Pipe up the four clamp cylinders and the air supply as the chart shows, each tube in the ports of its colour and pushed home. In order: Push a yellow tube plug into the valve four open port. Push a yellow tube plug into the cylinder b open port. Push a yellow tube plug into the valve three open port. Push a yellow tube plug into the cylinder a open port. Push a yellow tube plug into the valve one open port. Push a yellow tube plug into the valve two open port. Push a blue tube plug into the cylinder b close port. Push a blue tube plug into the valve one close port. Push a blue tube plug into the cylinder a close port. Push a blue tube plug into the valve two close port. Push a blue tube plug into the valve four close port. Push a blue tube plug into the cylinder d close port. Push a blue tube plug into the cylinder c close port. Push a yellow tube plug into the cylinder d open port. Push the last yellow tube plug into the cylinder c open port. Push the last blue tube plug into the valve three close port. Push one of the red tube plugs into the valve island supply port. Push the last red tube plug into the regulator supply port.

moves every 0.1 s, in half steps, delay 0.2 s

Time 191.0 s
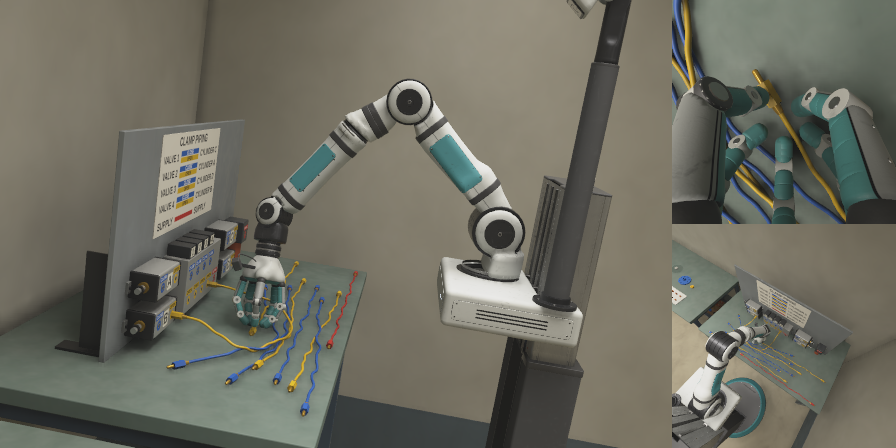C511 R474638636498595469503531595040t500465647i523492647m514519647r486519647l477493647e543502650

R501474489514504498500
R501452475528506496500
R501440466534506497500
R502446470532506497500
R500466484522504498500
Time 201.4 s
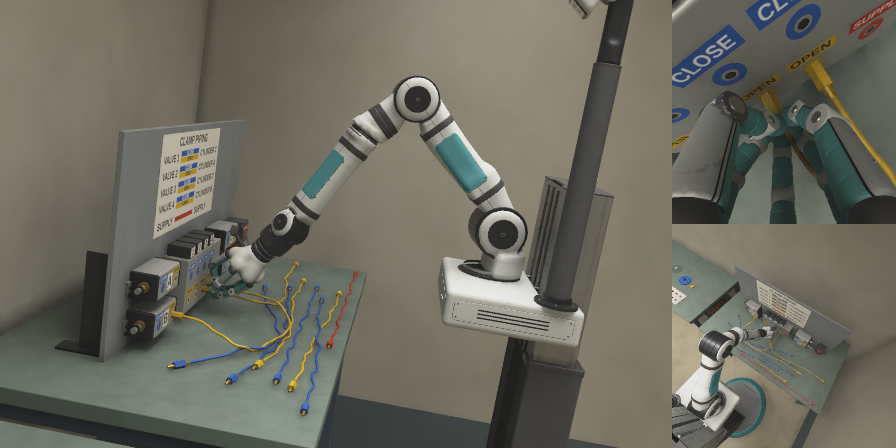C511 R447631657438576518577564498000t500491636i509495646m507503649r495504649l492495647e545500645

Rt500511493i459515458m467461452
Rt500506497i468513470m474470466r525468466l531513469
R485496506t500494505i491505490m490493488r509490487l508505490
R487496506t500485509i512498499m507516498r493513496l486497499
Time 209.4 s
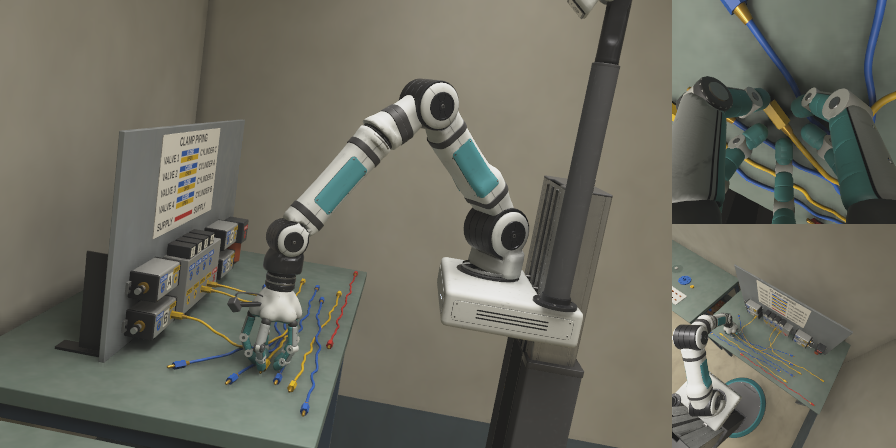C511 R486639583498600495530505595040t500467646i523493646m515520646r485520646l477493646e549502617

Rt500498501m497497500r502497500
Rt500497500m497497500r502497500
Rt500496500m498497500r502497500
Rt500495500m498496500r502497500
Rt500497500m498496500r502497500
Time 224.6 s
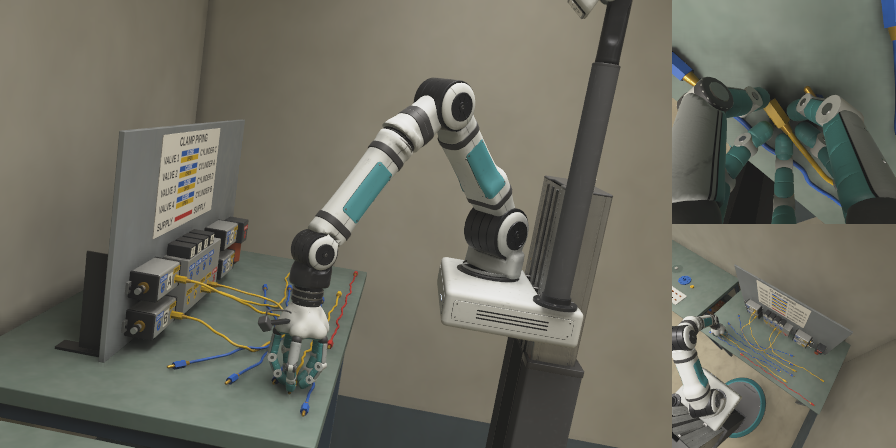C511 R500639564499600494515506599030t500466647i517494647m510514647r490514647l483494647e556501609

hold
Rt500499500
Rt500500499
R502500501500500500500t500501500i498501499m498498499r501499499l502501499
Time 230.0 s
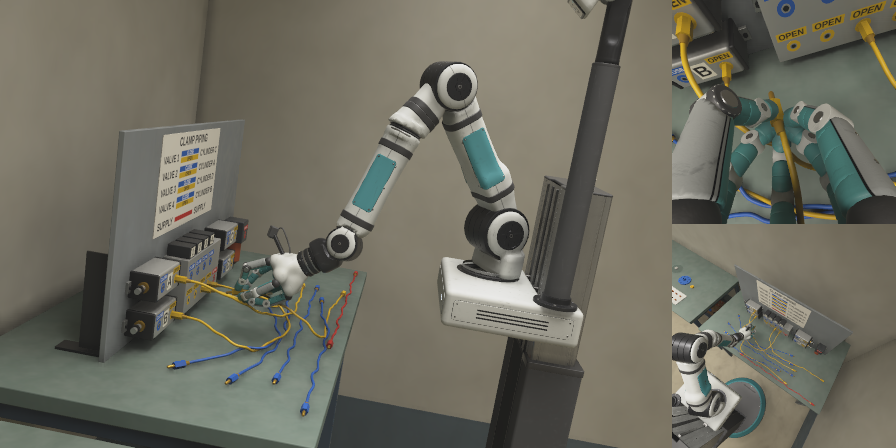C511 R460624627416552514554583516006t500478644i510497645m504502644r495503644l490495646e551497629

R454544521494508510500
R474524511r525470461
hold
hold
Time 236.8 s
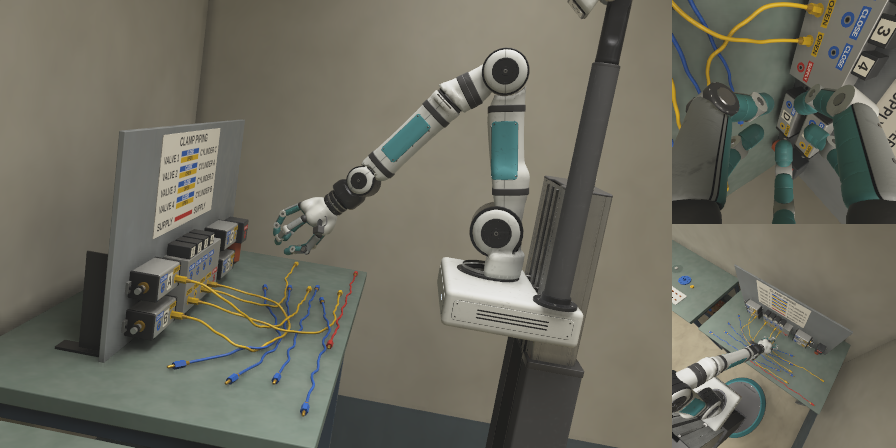C511 R484598677436574518447440560040t500472646i526492646m517523647r483522646l473491646e593478647

R521504552543444468500
R519504547534450472500
R518502543531454475500
R518504543530450473500
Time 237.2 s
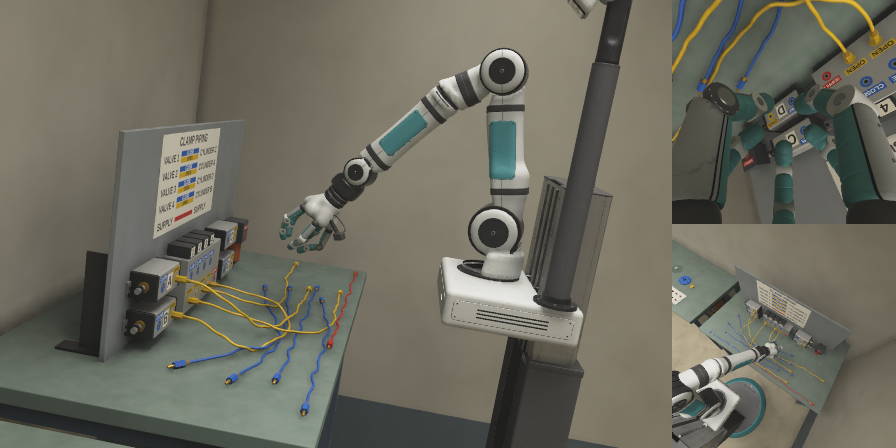C511 R489599688446582519418444512040t500472646i526492646m517523647r483522646l473491646e592478649

R519508547531444469500
R520512551530438467500
R519512553528434467500
R519516555526430466500
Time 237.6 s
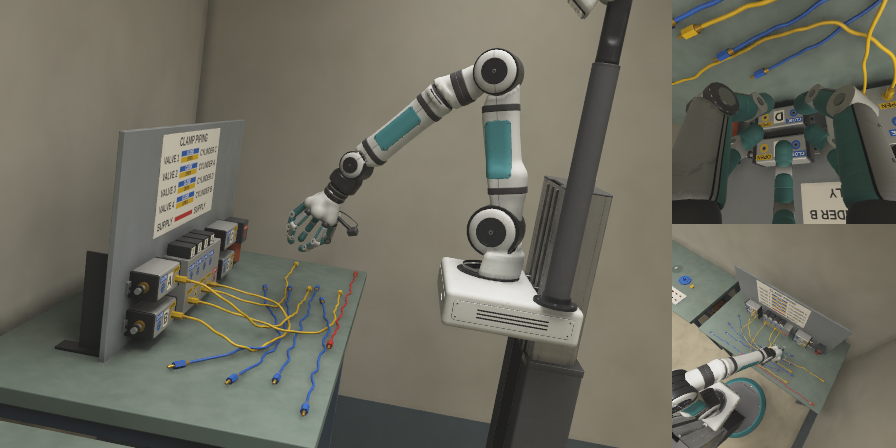C511 R493601697458589518413466465040t500472646i526492646m517523647r483522646l473491646e589479652

R520520559523426463500
R523526560521422461500
R523534562517418462500
R521542563510418462500
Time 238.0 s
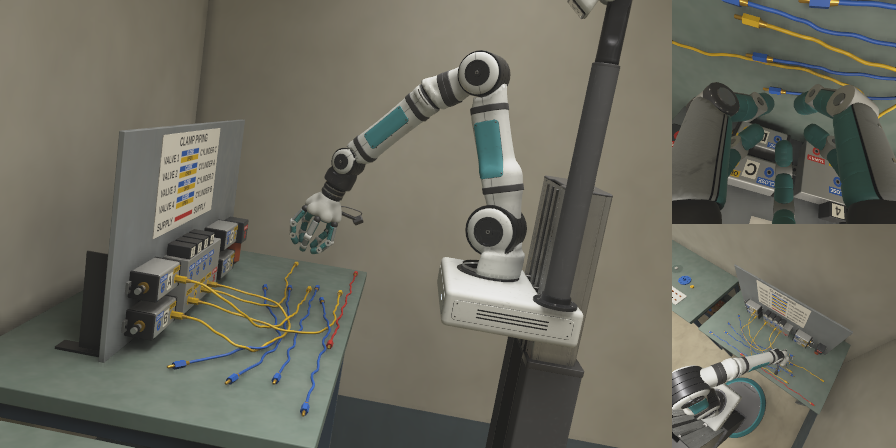C511 R497606710474595515441496419040t500472646i526492646m517523647r483522646l473491646e581482659

R518556559504418462500
R516568550499426465500
R511568532495454474500
R507556517494484487500
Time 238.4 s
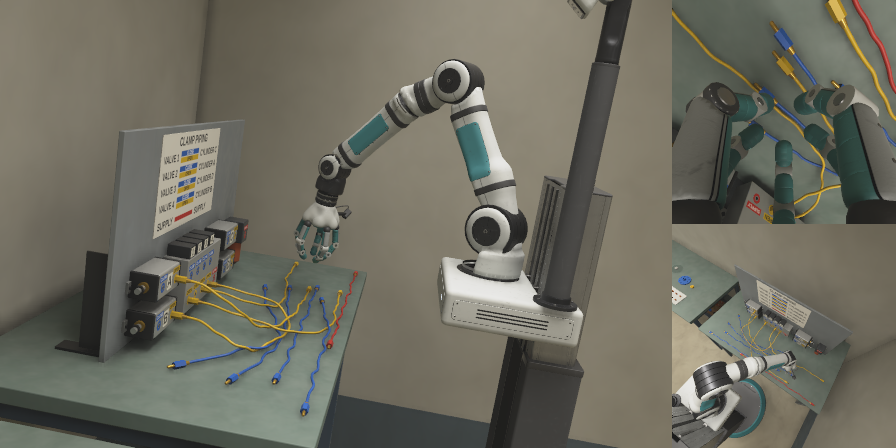C511 R502618722494600508498508400040t500472646i526492646m517523647r483522646l473491646e568490671

R505530505
R504506501500500500500
hold
hold
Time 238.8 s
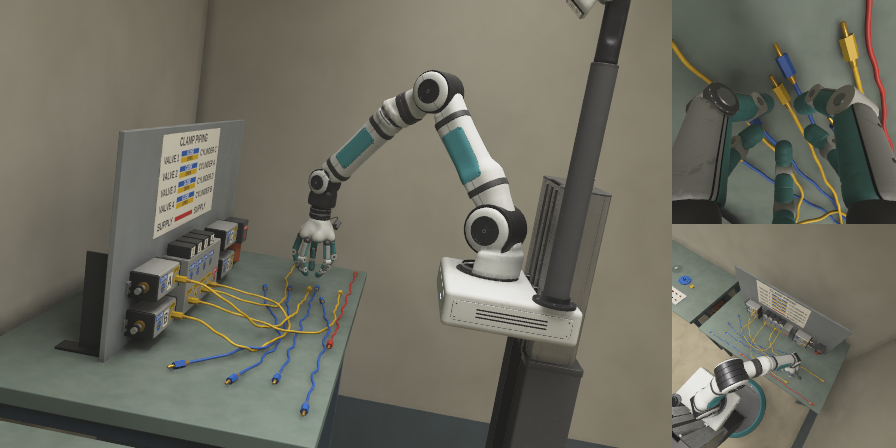C511 R503626724500600505506505400040t500472646i526492646m517523647r483522646l473491646e563494676

hold
hold
R499500498
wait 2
Rt500497500i499500500m499499500r501499500l501501500
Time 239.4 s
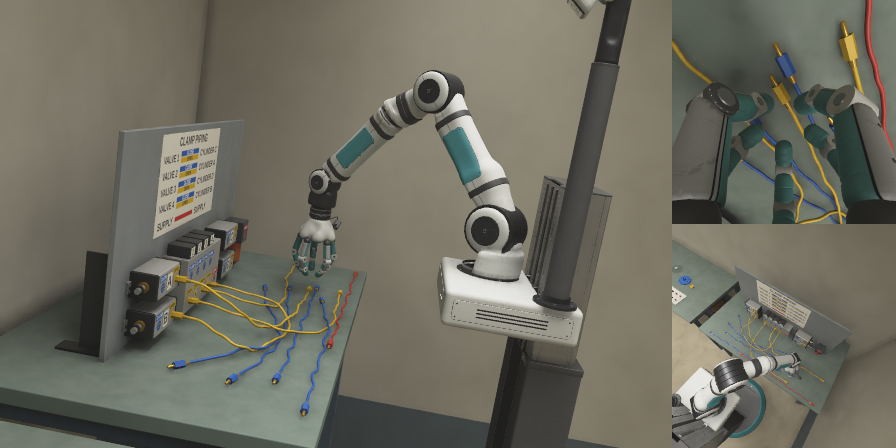C511 R502626724500600505506505400040t500472646i526492646m517523647r483522646l473491646e562494676

Rt500493500i497501500m498497500r502497500l503502500
Rt500494500
hold
hold
Rl501500500
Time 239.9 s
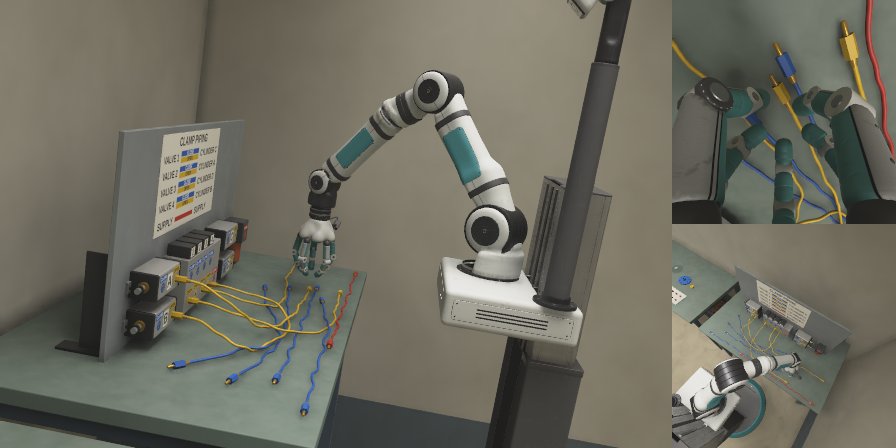C511 R502626724500600505506505400040t500465646i524493646m515520647r485520646l477493646e562494676

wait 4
R501520498496510499500
R501540496494520500500
R501544496494520500500
R501534498496512501500
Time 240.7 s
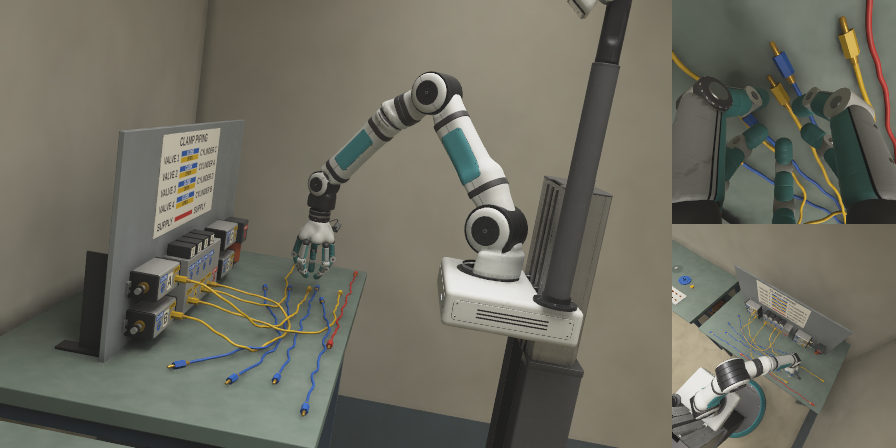C511 R502631723501600502499502400040t500465646i524493646m515520647r485520646l477493646e560497678

R502524499498506501500
R502518499
R500512500
R498508499
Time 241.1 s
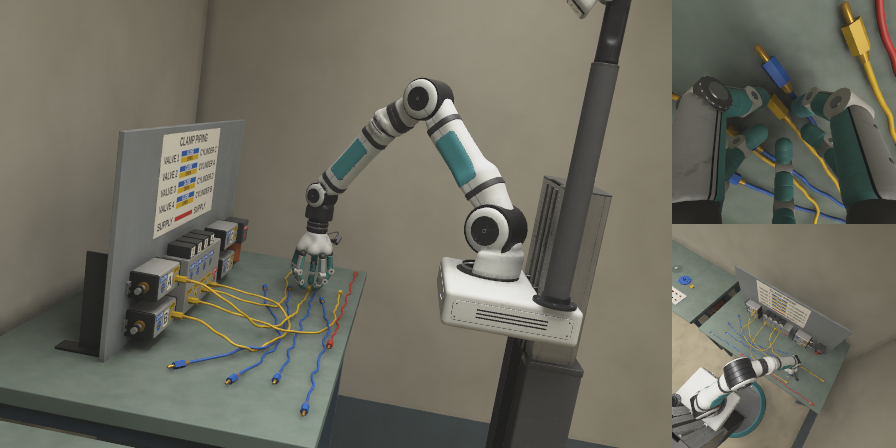C511 R502637723501600500492500400040t500465646i524493646m515520647r485520646l477493646e557500680

R491502498
R485500500
R484500500
R484500500t500501500
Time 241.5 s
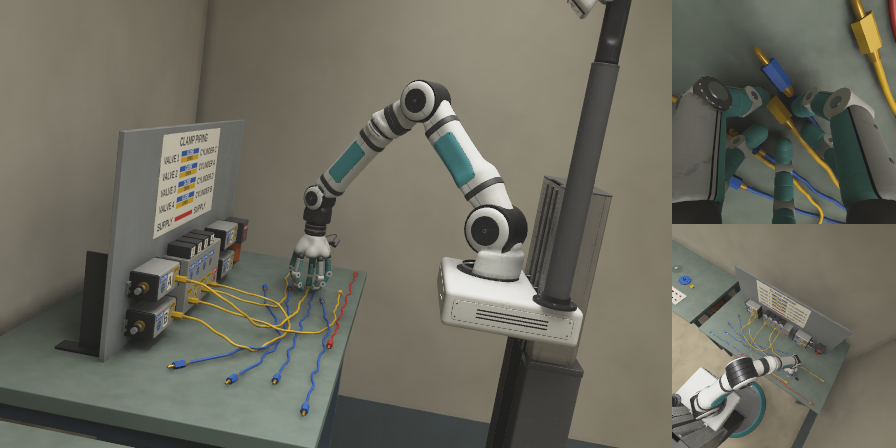C511 R500638723501600500492500400040t500465646i524493646m515520647r485520646l477493646e556501681

R490498501t500500501
hold
Rt500499500
hold
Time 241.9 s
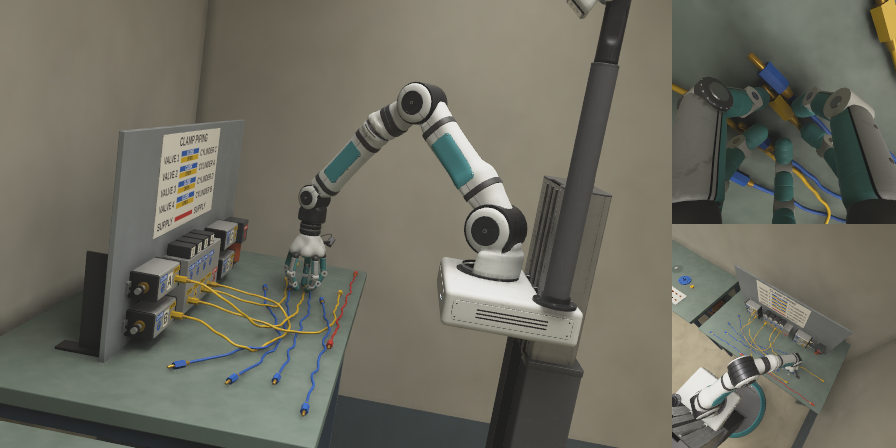C511 R498638723501600500492500400040t500465647i524493646m515520647r485520646l477493646e554502681

R502498499
R504494499501498502500
R506488498502494501500
R512490499506490500500
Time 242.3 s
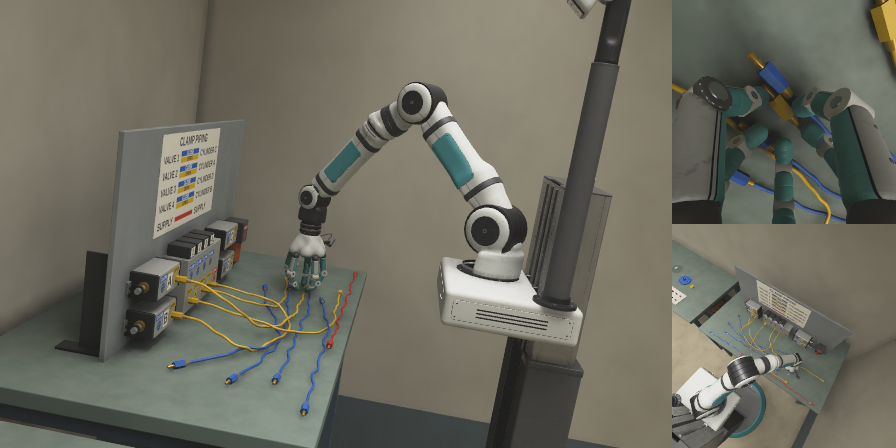C511 R498638723500600500493500400040t500465647i524493646m515520647r485520646l477493646e555502681

R516498498509486502500
R512504499506490500500
R504508499502496499500
R500510500
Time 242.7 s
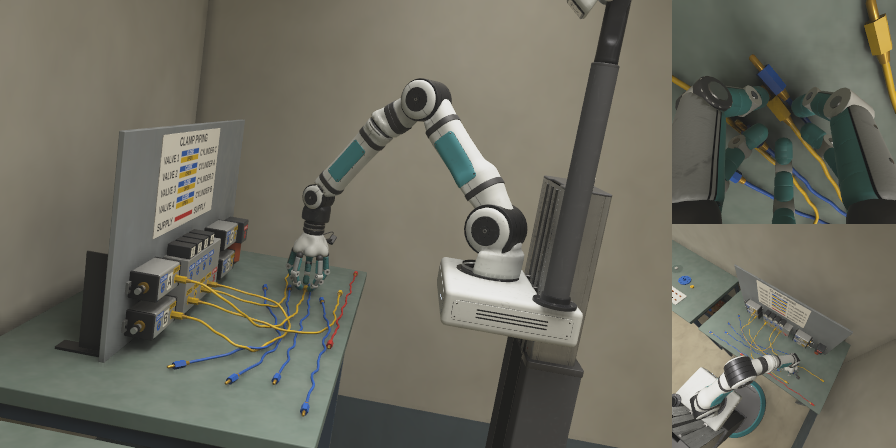C511 R500638723500600505501505400040t500465647i524493646m515520647r485520646l477493646e556500679

R502508499t500501500
R502504499
R502504499t500502499
hold
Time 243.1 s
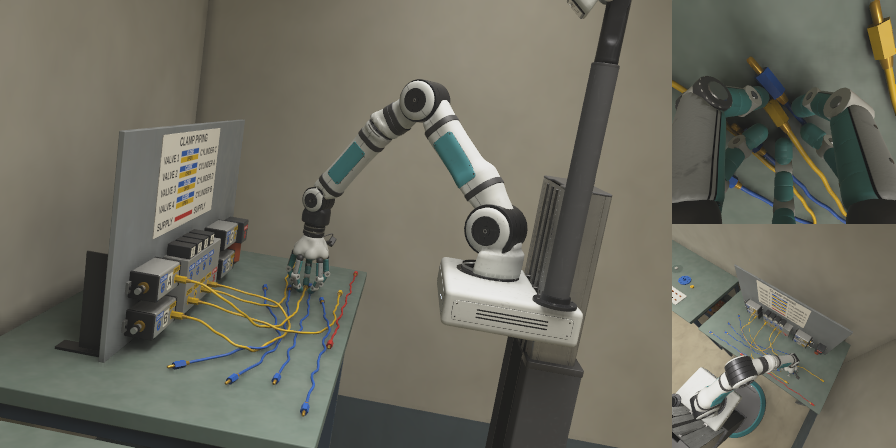C511 R500639723500600505501505400040t500465647i524493646m514519646r485520646l477493646e556501680

Rt500502499
Rt500501500
Rt500500501
hold
